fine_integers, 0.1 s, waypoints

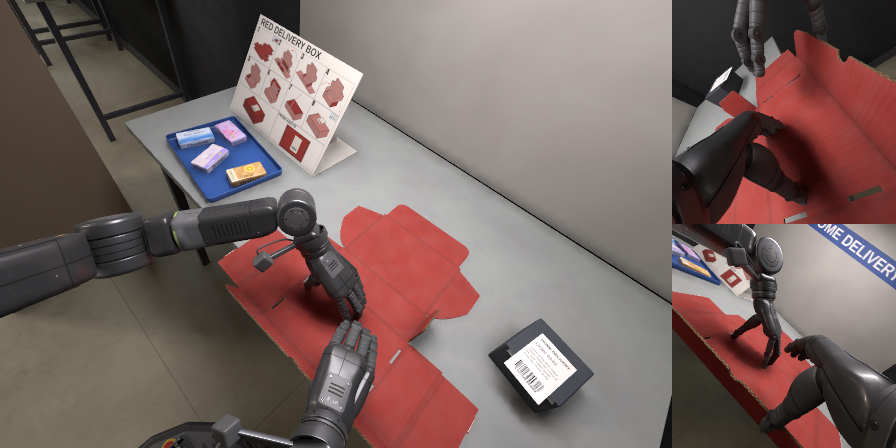R 443 -57 91, 40 17 -90, 82 36 44, 96, tips 15 -16 122, 21 106 124, 4 106 126, -13 107 122, -28 104 102. L 534 45 15, 1 -2 -100, -10 99 -2, 96, tips 15 11 123, 21 -106 124, 2 -107 125, -13 -107 122, -28 -104 102. Base. Camera 295 -118 635, 50 38 -78, 71 -70 11
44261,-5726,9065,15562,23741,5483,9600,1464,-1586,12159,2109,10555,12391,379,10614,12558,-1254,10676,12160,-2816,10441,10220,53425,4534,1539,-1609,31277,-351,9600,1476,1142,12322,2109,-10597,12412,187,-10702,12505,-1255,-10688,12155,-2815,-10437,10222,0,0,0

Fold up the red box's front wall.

49423,-5693,8644,15915,23865,5000,8778,1411,-560,12494,2113,10562,12425,381,10631,12555,-1256,10665,12164,-2816,10434,10224,53113,4622,760,-1510,31411,-26,9600,1511,1187,12342,2112,-10563,12425,576,-10782,12600,-1257,-10692,12153,-2816,-10435,10223,-22,85,2
